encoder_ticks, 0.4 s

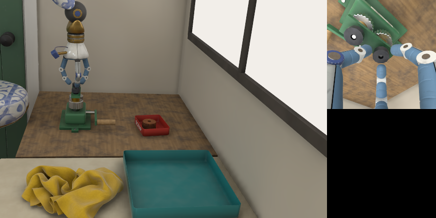R joints 2 10 12 127 -3 42 -88, 399 58 145, 1 0 -100, -18 98 0, 36, tips 0 -26 146, 23 13 146, -22 13 146. Torso joints 523. Base. Camera 444 -1360 586, 19 92 -35, 98 -17 8
2066,2163,2186,3494,2014,2531,1051,36,0,-26,146,23,13,146,-22,13,146,523,0,0,2048

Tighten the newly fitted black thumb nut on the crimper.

2143,2176,2273,3496,1982,2523,449,27,0,-22,146,19,11,146,-18,11,146,523,0,0,2048
